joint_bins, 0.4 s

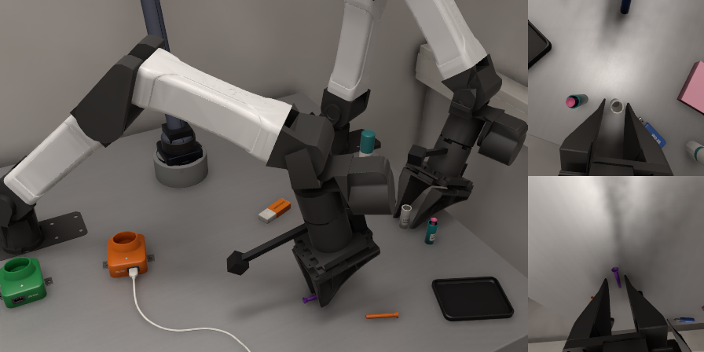R joints 48 48 61 57 82 -37, 394 63 864, 6 27 -96, -100 7 -4, 28. L joints -23 7 132 45 63 77, 318 282 866, 11 -45 -89, -98 -20 -2, 34. Camera 882 -270 1495, -72 37 -58, 45 89 -1

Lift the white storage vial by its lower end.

128 128 128 128 128 129 94 128 130 128 127 127 128 115
